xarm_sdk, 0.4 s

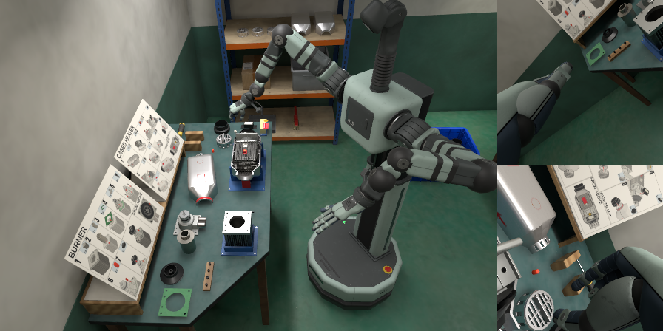R 409 -542 993, 1 -21 -98, 95 -30 7, 15, tips 13 20 105, 13 59 106, 6 37 62, -9 34 56. L 453 328 1154, -1 0 -100, -97 26 1, 25, tips 46 -87 63, 22 -121 81, 4 -129 85, -15 -122 82. Base. Camera 960 849 2060, -29 -67 -68, -89 45 -7
right.set_servo_cartesian([409.4, -541.6, 992.5, 175.9, 11.5, 71.9])
right.set_gripper_position(159)
right.move_thumb(12.7, 20.0, 104.7)
right.move_index(12.8, 58.7, 105.6)
right.move_middle(5.6, 36.7, 62.0)
right.move_ring(-8.7, 34.0, 55.6)
left.set_servo_cartesian([453.2, 328.0, 1154.0, 179.2, -0.1, -105.0])
left.set_gripper_position(265)
left.move_thumb(46.4, -87.4, 62.5)
left.move_index(22.2, -121.2, 80.9)
left.move_middle(3.7, -129.0, 85.4)
left.move_ring(-14.7, -121.6, 81.7)
base.move(0.0, 0.0, 0.0)

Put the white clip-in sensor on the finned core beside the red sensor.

right.set_servo_cartesian([380.5, -638.3, 952.6, 177.3, 17.3, 78.4])
right.set_gripper_position(160)
right.move_thumb(12.9, 20.0, 104.7)
right.move_index(12.7, 58.8, 105.6)
right.move_middle(5.6, 36.8, 62.0)
right.move_ring(-8.7, 34.0, 55.7)
left.set_servo_cartesian([453.4, 327.6, 1153.9, 179.2, -0.1, -105.0])
left.set_gripper_position(268)
left.move_thumb(46.7, -87.8, 62.8)
left.move_index(22.3, -122.4, 79.9)
left.move_middle(3.8, -129.3, 85.2)
left.move_ring(-14.9, -121.4, 81.8)
base.move(-0.1, 0.0, 0.0)
